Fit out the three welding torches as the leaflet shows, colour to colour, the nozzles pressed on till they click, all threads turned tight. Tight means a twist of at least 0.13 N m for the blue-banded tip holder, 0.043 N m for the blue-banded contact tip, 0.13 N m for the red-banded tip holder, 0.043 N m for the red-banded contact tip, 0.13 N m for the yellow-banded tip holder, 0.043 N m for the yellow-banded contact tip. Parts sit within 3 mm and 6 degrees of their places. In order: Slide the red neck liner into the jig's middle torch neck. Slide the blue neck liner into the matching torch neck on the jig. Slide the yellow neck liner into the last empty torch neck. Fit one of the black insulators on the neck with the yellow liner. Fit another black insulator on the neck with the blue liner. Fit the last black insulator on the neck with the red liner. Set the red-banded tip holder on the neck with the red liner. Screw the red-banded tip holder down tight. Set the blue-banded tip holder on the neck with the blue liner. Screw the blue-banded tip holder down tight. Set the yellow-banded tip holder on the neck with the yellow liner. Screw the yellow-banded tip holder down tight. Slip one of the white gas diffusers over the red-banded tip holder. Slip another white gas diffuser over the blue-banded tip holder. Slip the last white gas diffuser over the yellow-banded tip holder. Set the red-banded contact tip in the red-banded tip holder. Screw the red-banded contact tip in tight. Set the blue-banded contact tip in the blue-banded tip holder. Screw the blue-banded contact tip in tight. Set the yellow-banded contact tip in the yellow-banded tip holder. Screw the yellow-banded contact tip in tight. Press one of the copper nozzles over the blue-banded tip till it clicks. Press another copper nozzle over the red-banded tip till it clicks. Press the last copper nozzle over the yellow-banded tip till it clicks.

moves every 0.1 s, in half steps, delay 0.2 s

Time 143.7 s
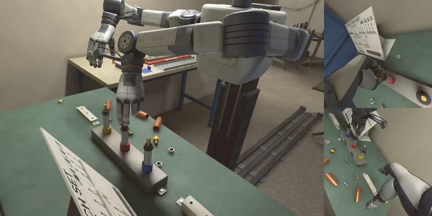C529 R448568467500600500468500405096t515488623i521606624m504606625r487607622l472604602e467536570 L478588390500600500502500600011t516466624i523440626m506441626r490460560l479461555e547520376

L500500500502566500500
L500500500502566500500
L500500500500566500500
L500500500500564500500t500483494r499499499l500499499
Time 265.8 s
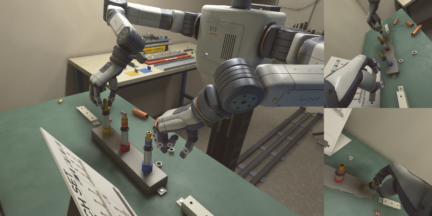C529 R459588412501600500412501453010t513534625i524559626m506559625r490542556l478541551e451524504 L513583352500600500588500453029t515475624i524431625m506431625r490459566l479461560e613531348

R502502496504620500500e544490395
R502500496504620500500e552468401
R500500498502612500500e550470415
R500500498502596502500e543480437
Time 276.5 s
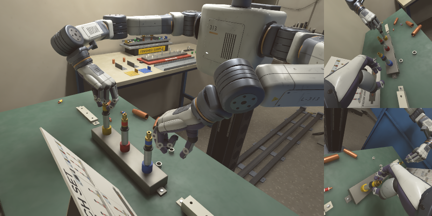C529 R458588411501600499597499477020t515529624i524565625m506564625r490540566l478539560e454539492 L513583351500600500588500453029t515475624i524431625m506431625r490459566l479461560e613531349

hold
hold
R498498500t500505500i500495500m500496500
hold
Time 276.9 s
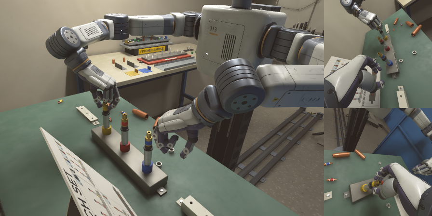C529 R458588411500600500600500497020t515529624i524565625m506564625r490540566l478539560e456537485 L513583351500600500588500453029t515475624i524431625m506431625r490459566l479461560e613531348

R500500500500504500500t500505500i500495500m500496500
R500500502500508500500t501500500i499500500m500495500
R498500502500518500500
R498500502500532500500t501505498i500497499m500499499e487496534
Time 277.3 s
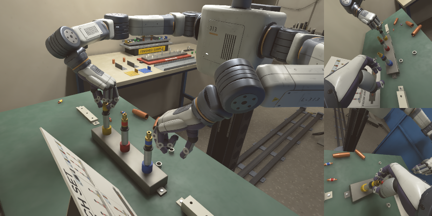C529 R458587411500600500600500496014t515532625i524561626m506561625r490540566l478539560e456537485 L513583351500600500588500453029t515475624i524431625m506431625r490459566l479461560e613531349

R498502502500558500500t501510497i500494498m500498498r500500498l501500498
R498502502500582500500t501514496i499492498m500496497r500500497
R500500502500602500500t502514496m500495498l501501497e476488600 Le498500500
R500500502500610500500r500500497l501500497
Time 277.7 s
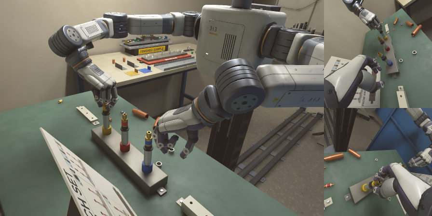C529 R458588411500600500596500473013t514533624i524561625m506560625r490540565l478539559e453537492 L513583351500600500588500453029t515475624i524431625m506431625r490459566l479461560e613531349

R502500502498604500500t503512497r500500497e490456584 Le502500500
R502500500498596500500i499492498l500500498
R502500500498588500500r500500497l500500498
R502500500498580500500e504442520
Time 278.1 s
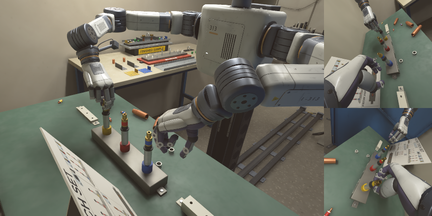C529 R458588412499600501555501417011t513534624i524560626m507560625r491540562l479539556e450532510 L513583352500600500588500453029t515475624i524431625m506431625r490459566l479461560e613531348

R502500500498574500500t504513496m499494497r500501497l500501498
R502502500500572500500e502478502
R502502500500576500500
R500500500500580500500r499501499l500501498
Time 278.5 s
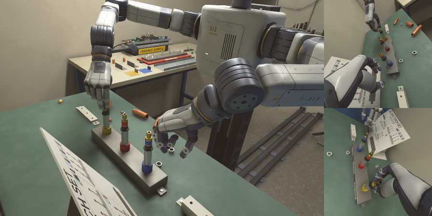C529 R458588412499600500501500400011t513534624i524560626m506560625r491540559l479540553e450521516 L513583352500600500588500453029t515475624i524431625m506431625r490459566l479461560e613531349

R502500500500584500500
R502500498500598500500
R502502498500610500500t504512496i498493497m500495498r500501499e514492414
R500500496502618500500
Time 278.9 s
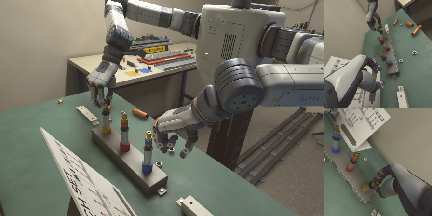C529 R459588412500600500449500414010t514534624i525560626m506560624r490541557l478541551e451520512 L513583352500600500588500453029t515475624i524431625m506431625r490459566l479461560e613531349

R500500496502620500500e530498387
R500500496502620500500
R500500498502620500500e538514397
R500502498502620500500e544500405
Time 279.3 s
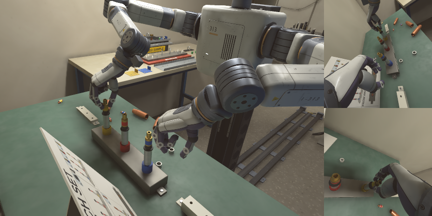C529 R459588412501600500403500476011t514533624i524559625m506559624r490542556l478541551e454520494 L513583352500600500588500453029t515475624i524431625m506431625r490459566l479461560e613531349

R500500498502618500500e548492411
R500500498502602500500e543492431
R500500498502580498500e533498449
R500500498502548498500
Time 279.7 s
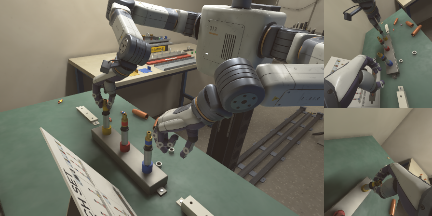C529 R459588411500600499417500556011t513533624i524559625m506559624r490542556l478541551e462520475 L513583352500600500588500453029t515475624i524431625m506431625r490459566l479461560e613531349

Rt506513496r500501499
hold
hold
R500500500500500498500t502507498i499497499m500498499
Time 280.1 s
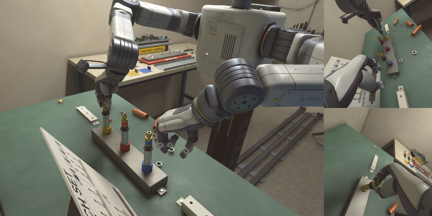C529 R459588411499600500443500582011t513534624i524559625m506559625r490542556l478541551e466520469 L513583352500600500588500453029t515475624i524431625m506431625r490459566l479461560e613531349

R500500500500496498500t499500500i500499500m500500501r500499500
R500500498500482498500t499498500i500502500m500502500
R500500500500462498500t500497500i500503500m500504500
R500500500500428498500e483472534
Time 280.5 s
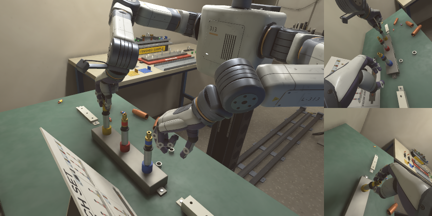C529 R459588411499600500443500582012t514533624i524560625m506560625r490543556l478541551e466520469 L513583351500600500588500453029t515475624i524431625m506431625r490459566l479461560e613531349

R500500502500402500500
R502500502500388500500t501499500i500501500r500499502l500499501
R502500502500386500500t501499500i500501500r500499506l500498505e468474579
R500500502500386500500i500501500r500499505l500499504
